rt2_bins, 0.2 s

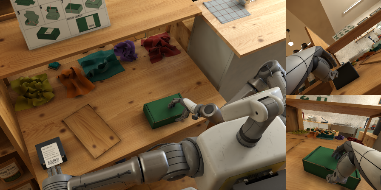R 486 23 84, 13 51 -85, 97 10 21, 63, tips 12 11 134, 25 90 135, 7 91 135, -11 96 131. L 328 655 79, 86 13 -50, -49 -7 -87, 14, tips 17 -38 133, 25 -67 134, 6 -70 134, -11 -71 131. Base. Camera -277 500 1433, 55 -21 -81, -29 -95 5

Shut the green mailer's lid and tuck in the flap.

0 128 128 128 128 128 128 100 128 128 128 128 128 128 128 128 128 128 128 128 128 128 128 128 128 128 196 128 128 128 128 128 128 128 128 128 128 128 128 128 128 128
